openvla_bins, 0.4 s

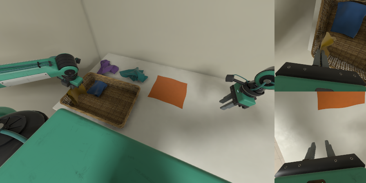R 450 68 519, -13 56 82, 37 -74 56, 32. L -390 -30 595, -43 41 81, 85 48 21, 3. Base. Head 22 52. Camera 623, 0 -61 -79

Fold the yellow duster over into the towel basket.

128 128 128 128 128 128 74 129 129 128 128 128 128 11 128 128 128 128 128
